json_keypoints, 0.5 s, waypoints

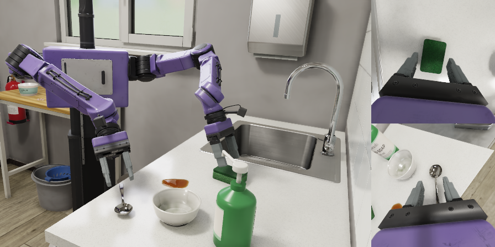R 706 96 976, 73 18 -66, 7 -98 -19, 48. L 632 437 978, 33 27 -91, 62 -78 0, 73. Camera 1435 57 1348, -92 27 -29, 26 96 5
{"right": {"points": [618.0, 74.3, 1055.3, 703.5, 129.0, 982.7, 708.1, 62.2, 969.8]}, "left": {"points": [592.9, 404.5, 1087.1, 661.1, 400.5, 978.2, 603.3, 472.7, 978.6]}}

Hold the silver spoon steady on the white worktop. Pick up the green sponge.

{"right": {"points": [620.6, 80.6, 1039.2, 707.9, 128.8, 964.3, 708.3, 61.6, 952.6]}, "left": {"points": [592.6, 404.2, 1084.5, 660.8, 400.7, 975.5, 602.6, 472.7, 976.1]}}
